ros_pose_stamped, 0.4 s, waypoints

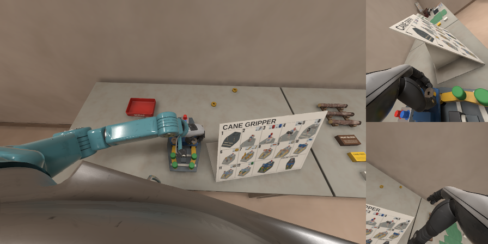R 426 -362 1298, 0 0 -100, 100 0 0, 96, tips 15 -12 123, 21 106 124, 4 106 125. L 371 36 871, -1 0 -100, -69 72 0, 22, tips 14 -28 124, 24 -64 125, 7 -65 125. Base. Head 15 57. Camera 111 18 1426, 52 14 -84, 26 -97 0
right_pose: {position: {x: 0.4260, y: -0.3625, z: 1.2975}, orientation: {x: -0.707, y: -0.707, z: 0.000, w: 0.001}}
right_gripper: {position: 0.0960}
right_thumb: {thumb_x: 0.0150, thumb_y: -0.0120, thumb_z: 0.1231}
right_index: {index_x: 0.0212, index_y: 0.1056, index_z: 0.1243}
right_middle: {middle_x: 0.0040, middle_y: 0.1063, middle_z: 0.1253}
left_pose: {position: {x: 0.3710, y: 0.0361, z: 0.8714}, orientation: {x: 0.375, y: -0.927, z: 0.000, w: 0.003}}
left_gripper: {position: 0.0222}
left_thumb: {thumb_x: 0.0143, thumb_y: -0.0277, thumb_z: 0.1241}
left_index: {index_x: 0.0237, index_y: -0.0644, index_z: 0.1253}
left_middle: {middle_x: 0.0067, middle_y: -0.0653, middle_z: 0.1252}
base: {forward: 0.0000, left: 0.0000, turn_left: 0.000}
head: {pan: 0.264, tilt: 1.001}

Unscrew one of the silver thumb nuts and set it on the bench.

right_pose: {position: {x: 0.4266, y: -0.3625, z: 1.2983}, orientation: {x: -0.707, y: -0.707, z: 0.000, w: 0.000}}
left_pose: {position: {x: 0.3712, y: 0.0366, z: 0.8712}, orientation: {x: 0.737, y: -0.675, z: 0.001, w: 0.002}}
left_gripper: {position: 0.0071}
left_thumb: {thumb_x: 0.0169, thumb_y: -0.0469, thumb_z: 0.1183}
left_index: {index_x: 0.0222, index_y: -0.0557, index_z: 0.1229}
left_middle: {middle_x: 0.0062, middle_y: -0.0558, middle_z: 0.1213}
head: {pan: 0.262, tilt: 1.000}
